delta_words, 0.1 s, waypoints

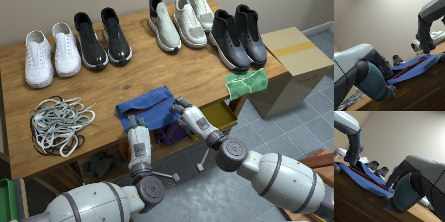R 48 714 463, -45 65 61, -38 -76 53, 30, tips 21 34 153, 30 83 154, 6 85 154. L -92 714 400, -20 65 74, 17 76 -62, 27, tips 22 -35 153, 30 -82 155, 6 -83 155. Base. Camera 1495, 1 83 56, 100 -1 0

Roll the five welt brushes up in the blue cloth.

R left 1 up 1 away 1 tipaway 0 close 16t501511498i500492498m500495499 L left 1 up 1 away 1 tipaway 0 open 2t500502501i500499500m500501500 B500500500
